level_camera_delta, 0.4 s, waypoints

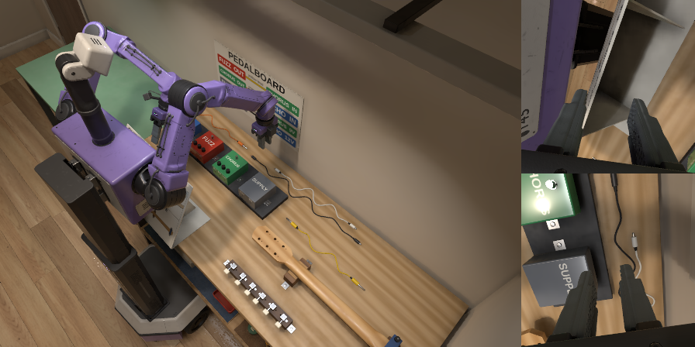R 9 1152 1015, 0 100 0, 71 0 70, 26. L -374 1067 962, -32 87 -38, 52 50 69, 43. Base. Camera 2214, 0 80 60, 100 1 0

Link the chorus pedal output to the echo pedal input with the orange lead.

R483518527500499500500 L484530589507449506498 B500500500
